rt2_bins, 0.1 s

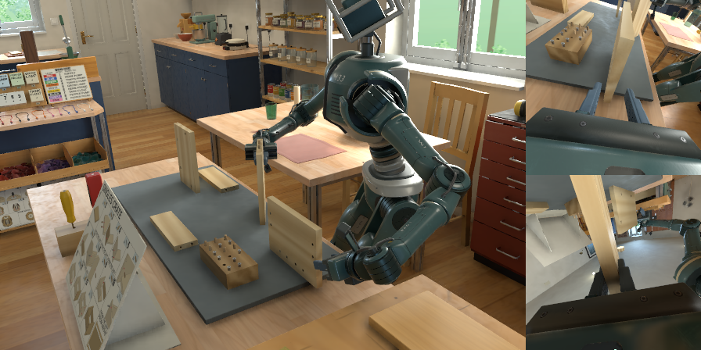R 376 25 189, 0 100 -2, -100 0 0, 18. L 211 526 107, 45 -79 -42, -87 -50 1, 42. Base. Camera 320 1534 737, 3 -93 -37, -100 -1 -5

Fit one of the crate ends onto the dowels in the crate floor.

0 128 128 128 128 128 128 254 131 125 126 128 128 128 157 128 128 128
